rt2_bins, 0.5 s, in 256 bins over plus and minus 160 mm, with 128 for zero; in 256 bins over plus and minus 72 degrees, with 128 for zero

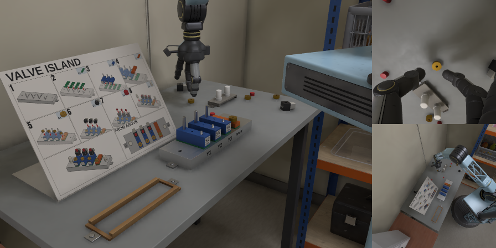R 760 168 62, -1 0 -100, 98 -19 -1, 36, tips 0 -31 176, 30 124 157, 0 28 178, -30 125 157. Base. Camera -406 702 460, 84 -37 -39, -40 -91 -1

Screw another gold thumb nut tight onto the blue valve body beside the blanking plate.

0 130 128 124 127 128 128 195 128 128 128 128 128 128 128 128 128 128 128 128 128 128 128
